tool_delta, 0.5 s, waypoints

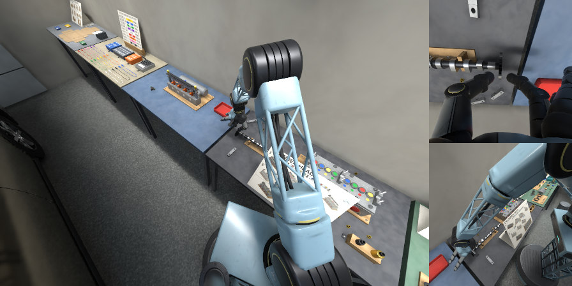R 168 819 718, 13 98 15, -75 0 66, 25, tips 0 -25 175, 30 124 157, 0 23 178, -30 125 157. Base. Camera 938, 0 82 57, 100 0 0

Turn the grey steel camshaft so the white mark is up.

R485499499499522500501t500500500i500500501m500500500r500499500 B500500500
